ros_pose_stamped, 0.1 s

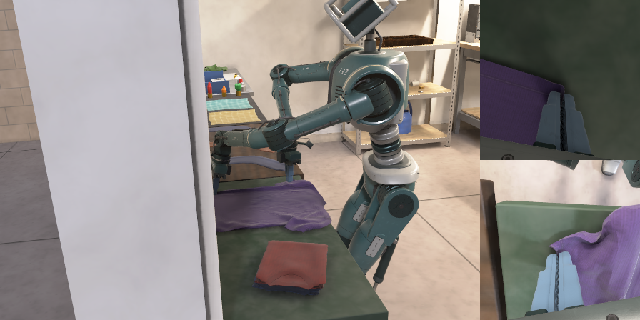R 303 -107 815, 0 0 -100, -47 89 1, 1. L 587 6 816, 25 5 -97, 23 -97 1, 3. Base. Camera 314 1706 1555, 9 -94 -34, -100 -8 -5
right_pose: {position: {x: 0.3028, y: -0.1071, z: 0.8153}, orientation: {x: 0.239, y: -0.971, z: -0.002, w: 0.002}}
right_gripper: {position: 0.0011}
left_pose: {position: {x: 0.5870, y: 0.0063, z: 0.8161}, orientation: {x: -0.985, y: -0.115, z: -0.128, w: 0.010}}
left_gripper: {position: 0.0028}
base: {forward: 0.0000, left: 0.0000, turn_left: 0.000}

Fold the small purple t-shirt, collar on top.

right_pose: {position: {x: 0.3068, y: -0.1176, z: 0.8153}, orientation: {x: 0.282, y: -0.960, z: 0.001, w: 0.004}}
right_gripper: {position: 0.0000}
left_pose: {position: {x: 0.5867, y: 0.0059, z: 0.8133}, orientation: {x: -0.985, y: -0.115, z: -0.127, w: 0.009}}
left_gripper: {position: 0.0000}
base: {forward: -0.0002, left: 0.0002, turn_left: 0.000}
